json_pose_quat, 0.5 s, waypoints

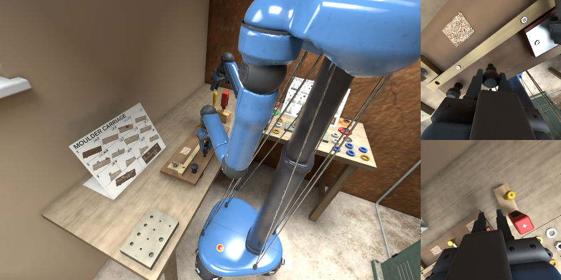R 443 -443 261, 34 -15 -93, -41 -91 0, 26. L 312 -36 103, 0 0 -100, -70 -71 0, 36. Base. Camera 18 721 814, 26 -73 -63, -92 -39 8
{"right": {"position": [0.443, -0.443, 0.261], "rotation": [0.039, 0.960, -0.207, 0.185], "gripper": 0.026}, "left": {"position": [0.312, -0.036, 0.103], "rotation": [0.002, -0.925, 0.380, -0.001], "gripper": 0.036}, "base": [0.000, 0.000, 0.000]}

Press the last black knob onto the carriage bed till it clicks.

{"left": {"position": [0.314, -0.035, 0.076], "gripper": 0.000}}
